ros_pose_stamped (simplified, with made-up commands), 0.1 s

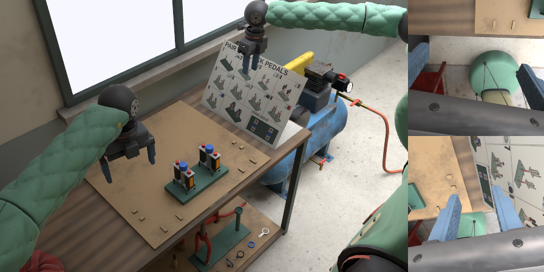R 801 -477 278, 0 8 -100, -7 -99 -8, 40. L 696 171 326, 2 -1 -100, -26 -97 0, 110. Camera 86 550 1050, 51 -55 -66, -74 -67 -1
right_pose: {position: {x: 0.8006, y: -0.4771, z: 0.2783}, orientation: {x: -0.999, y: 0.034, z: 0.001, w: 0.041}}
right_gripper: {position: 0.0396}
left_pose: {position: {x: 0.6964, y: 0.1711, z: 0.3257}, orientation: {x: 0.991, y: -0.131, z: 0.008, w: 0.002}}
left_gripper: {position: 0.1100}

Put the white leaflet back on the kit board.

right_pose: {position: {x: 0.8113, y: -0.5320, z: 0.2931}, orientation: {x: -0.998, y: 0.034, z: -0.002, w: 0.045}}
left_pose: {position: {x: 0.6965, y: 0.1712, z: 0.3257}, orientation: {x: 0.991, y: -0.131, z: 0.008, w: 0.002}}
